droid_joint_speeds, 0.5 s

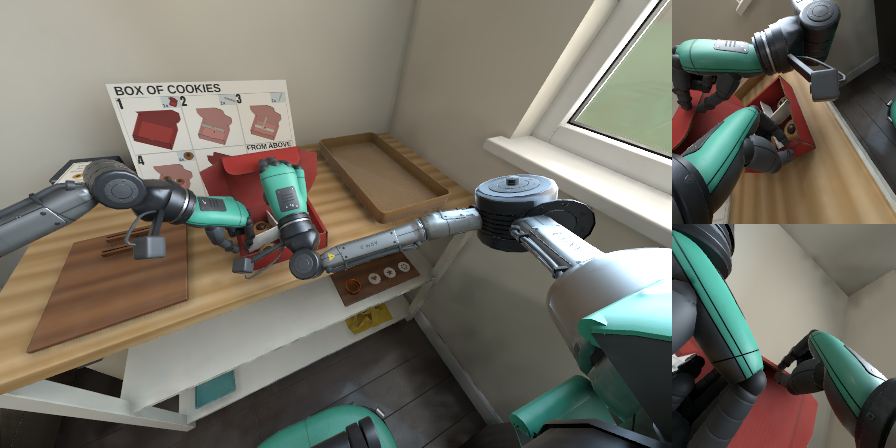R joints 82 38 -105 113 -53 -86 112, 571 -42 177, 98 9 -17, 17 2 99, 0, tips 15 40 124, 16 58 127, 7 45 62, -10 43 56, -22 42 51. L joints 77 45 -72 107 86 -59 -25, 484 39 59, 10 0 -100, -19 98 -2, 0, tips 15 -37 124, 16 -58 126, 6 -45 62, -10 -43 56, -22 -42 50. Torso joints 227. Base. Camera 144 -30 430, 65 -27 -71, -34 -94 5

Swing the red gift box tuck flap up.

[0.18, 0.13, 0.27, 0.33, 0.81, 0.17, -0.38, 0.91, 0.000, -0.025, 0.001, -0.003, 0.028, 0.000, 0.000, 0.000, 0.004, 0.000, -0.002, 0.003, 0.000, -0.004, 0.004, -0.03, 0.17, 0.12, 0.14, 0.00, 0.10, 0.44, 0.88, -0.003, 0.027, 0.002, -0.004, -0.028, 0.002, 0.000, 0.002, 0.010, 0.001, 0.002, 0.006, -0.001, 0.003, 0.006, 0.001, 0.000, 0.000, 0.000]
